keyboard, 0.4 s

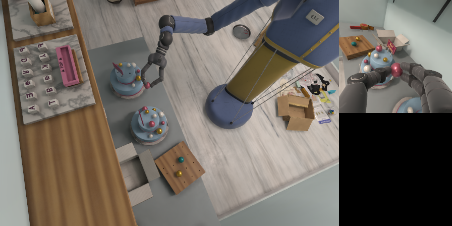R -52 944 515, -35 51 -79, -93 -26 24, 20, tips 0 -21 175, 15 20 176, -15 23 177. Base. Camera 1262, 7 94 33, 100 -7 0

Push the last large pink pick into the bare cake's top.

> a59 f4 w74 i1 l1 x15 thumb 0 0 1 middle 0 -1 -1
